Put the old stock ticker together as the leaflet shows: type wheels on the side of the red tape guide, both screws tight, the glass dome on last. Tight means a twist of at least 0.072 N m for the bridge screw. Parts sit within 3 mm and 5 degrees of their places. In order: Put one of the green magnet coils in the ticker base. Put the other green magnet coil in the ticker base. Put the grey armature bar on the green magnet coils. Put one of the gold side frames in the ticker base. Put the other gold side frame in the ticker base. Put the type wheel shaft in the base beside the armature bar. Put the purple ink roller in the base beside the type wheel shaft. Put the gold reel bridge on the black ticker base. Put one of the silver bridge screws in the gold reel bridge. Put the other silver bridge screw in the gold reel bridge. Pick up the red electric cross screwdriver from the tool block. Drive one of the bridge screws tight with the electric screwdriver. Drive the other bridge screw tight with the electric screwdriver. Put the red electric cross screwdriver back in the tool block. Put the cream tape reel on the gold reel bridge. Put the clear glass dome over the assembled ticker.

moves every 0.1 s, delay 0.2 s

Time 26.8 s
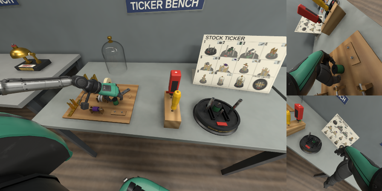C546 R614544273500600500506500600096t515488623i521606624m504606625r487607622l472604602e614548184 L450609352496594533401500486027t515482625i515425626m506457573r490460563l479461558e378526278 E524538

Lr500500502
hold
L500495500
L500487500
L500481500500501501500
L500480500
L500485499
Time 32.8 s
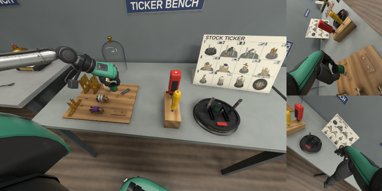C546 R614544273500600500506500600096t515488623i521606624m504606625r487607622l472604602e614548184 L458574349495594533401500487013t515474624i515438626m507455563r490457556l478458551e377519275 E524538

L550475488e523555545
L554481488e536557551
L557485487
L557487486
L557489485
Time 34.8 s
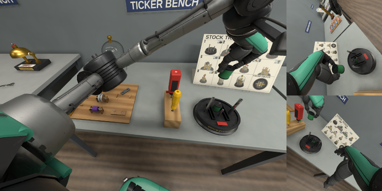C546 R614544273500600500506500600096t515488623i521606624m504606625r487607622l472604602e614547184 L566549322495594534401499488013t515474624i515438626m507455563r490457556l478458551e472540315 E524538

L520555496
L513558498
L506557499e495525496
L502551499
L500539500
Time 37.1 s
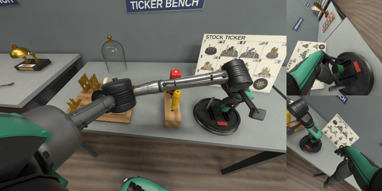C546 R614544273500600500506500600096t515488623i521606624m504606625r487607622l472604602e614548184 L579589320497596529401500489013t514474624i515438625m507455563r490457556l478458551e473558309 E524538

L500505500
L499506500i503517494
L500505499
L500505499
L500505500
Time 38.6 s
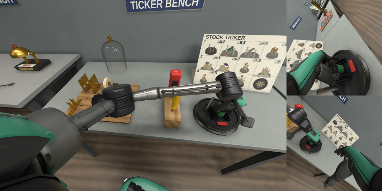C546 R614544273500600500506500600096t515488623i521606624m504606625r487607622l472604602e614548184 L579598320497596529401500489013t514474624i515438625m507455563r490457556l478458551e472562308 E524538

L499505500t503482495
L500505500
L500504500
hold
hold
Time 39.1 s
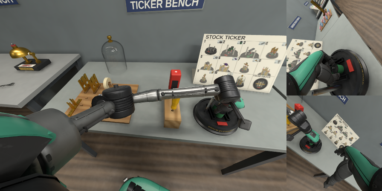C546 R614544273500600500506500600096t515488623i521606624m504606625r487607622l472604602e614547184 L579601320497596529401500489013t515474624i515438625m507455563r490457556l478458551e472563307 E524538

Lt501491498i501509498
Lt501500500i500501500
Lt500501500i500499500
Lt500502500i500499499
Lt500502500i500499499
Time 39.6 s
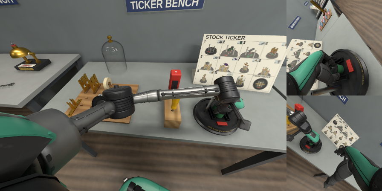C546 R614544273500600500506500600096t515488623i521606624m504606625r487607622l472604602e614548184 L579601320497596529401500489014t515475624i515436626m507455563r490457556l478458551e472563307 E524538

Lt501503500i500498500
Lt501508500i500491500m500501504r500502503l500501503
Lt501508500i500492500m500502507r500501503
Lt500504500m500501508r500502506l501502506
Lt500498500i500494501m500500506r500501504l500501503
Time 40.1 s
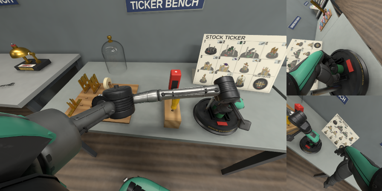C546 R614544273500600500506500600096t515488623i521606624m504606625r487607622l472604602e614548184 L579601320497596529401500489021t515480624i515432625m507456565r490458558l478459552e472563307 E524538

L501494499i500493501m499499504r500500502l500500503
L501483499r500500502l500500502
L501470500i499495500m500500502e503485506
L500461501i499501500r500500502
L499461500r500500502l501500501
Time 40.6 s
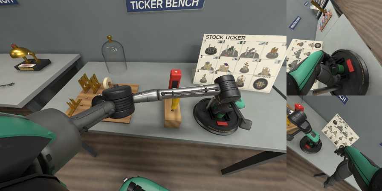C546 R614544273500600500506500600096t515488623i521606624m504606625r487607622l472604602e614547184 L579598320497596529401500489025t515480624i515425626m506456573r490459563l478460558e472560308 E524538

L500468499i500502500
L500479500
Li500501500r500501501
Ll500501501
hold
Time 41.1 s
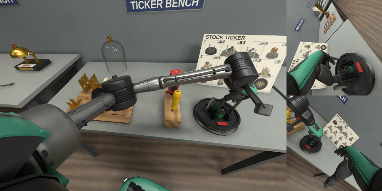C546 R614544273500600500506500600096t515488623i521606624m504606625r487607622l472604602e614548184 L579583320497596529401500489024t515480624i515426625m506457574r490459565l479460559e474555310 E524538

hold
Li500499500
Lt500507501i500491501
Lt499519502i500480501
Lt500526500i501476499
L500499500t500524497i501479497
hold
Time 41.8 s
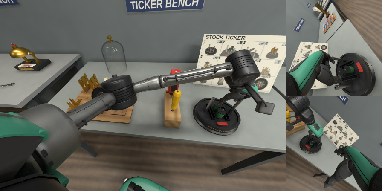C546 R614544273500600500506500600096t515488623i521606624m504606625r487607622l472604602e614548184 L579583320497596529401500489044t515494626i515412627m506457574r490460566l479461560e474555310 E524538

Li500483496
Li499482495
Li499479493
Li500477492
Li500475491
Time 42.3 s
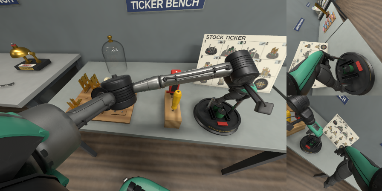C546 R614544273500600500506500600096t515488623i521606624m504606625r487607622l472604602e615548184 L578583320496596529401499489065t515512623i515408627m506457574r490460566l479461560e474555310 E524538

Li500474489
Li500472488
Li500471487
Li500469486
Li500468484
Li500467483
Li500466482
Li500465481
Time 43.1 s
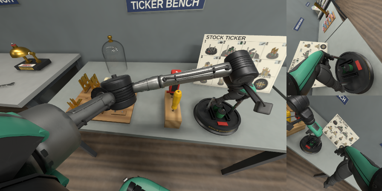C546 R614544273500600500506500600096t515488623i521606624m504606625r487607622l472604602e615548184 L578583320495596529401499488067t515512623i516404627m506457574r490460566l479461560e474555310 E524538

Li500464481
Li500465480
Li500465480
hold
L507494500t500491501i499492496
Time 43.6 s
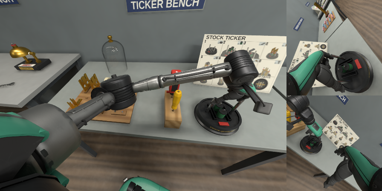C546 R614544273500600500506500600096t515488623i521606624m504606625r487607622l472604602e615548184 L578583320495596529401498488070t515512623i516399625m506457574r490460566l479461560e474555310 E524538

L507483500t500485502i499507500
L503470504500501499500t500485499i499511498
L492461513499503499500t500488493i500508496
L478462525499505500500t500488485i500510489
L467473536498507500500t501490485i501512484
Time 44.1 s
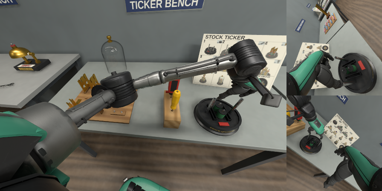C546 R614544273500600500506500600096t515488623i521606624m504606625r487607622l472604602e614547184 L577573322496596529400499490046t515494622i515410624m506457574r490460566l479461560e473551312 E524538

L462488542497508501500t501490490i501511487
L461501545497509501500t500495495i501510493
L462507545497509501500i500503498e469501507
L462511545497509501500t501496499i501504500
L461511545497509501500t501496500
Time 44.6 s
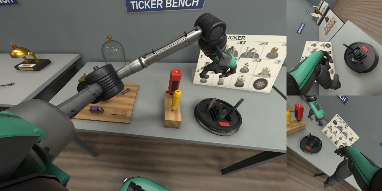C546 R614544273500600500506500600096t515488623i521606624m504606625r487607622l472604602e614548184 L560568342499597525400498505025t516481606i517427607m506457574r490460566l479461560e459550317 E524538

L461513544497509501500
L460512544497509501500t500502500
L460513542497509502500t500499500i500504499m500500499r500500499l500499499
L457513540497509502500i499500500m499500500r500499500l500499500
L454514535497510501500t500497499i500503499l500500499
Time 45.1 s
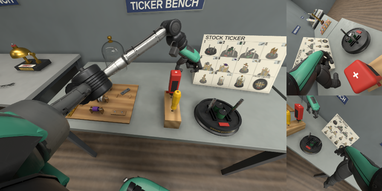C546 R614544273500600500506500600096t515488623i521606624m504606625r487607622l472604602e614548184 L541574364501598519402497520021t517479606i517430608m506457574r490460566l478461560e451550318 E524538

L451514530496510501500t500499500i500498500m500500501r500500501l501500500
L448516524496511502500
L446515517496512502500
L444516510497512501500
L444516504497511501500
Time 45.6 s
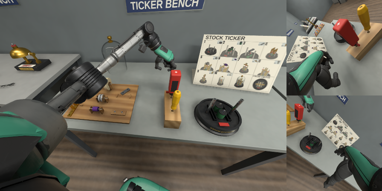C546 R614544273500600500506500600096t515488623i521606624m504606625r487607622l472604602e614548184 L516582378502599512408497538018t517476606i517429607m506457575r490460566l479461559e446548319 E524538

L443516498496511502500e473502498
L443516494496512502500
L443516491496512502500
L444517490496511502500
L445519490496511502500
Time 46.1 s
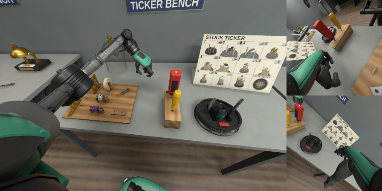C546 R614544273500600500506500600096t515488623i521606624m504606625r487607622l472604602e614548184 L487590377503600506417499556019t517476606i517429607m506457575r490460566l479461559e433550317 E524538

L448522491496511502500
L454526492496510502500
L463528493497507502500
L478525495498504501500
L489519497499502501500
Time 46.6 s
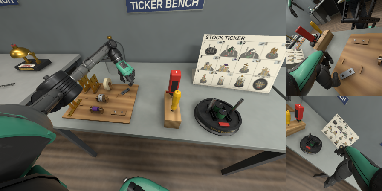C546 R614544273500600500506500600096t515488623i521606624m504606625r487607622l472604602e614548184 L463601373501600500428501570019t517476606i517429607m506457575r490460566l479461559e424554314 E524538

L497511499
L499505500
L500502500
hold
hold
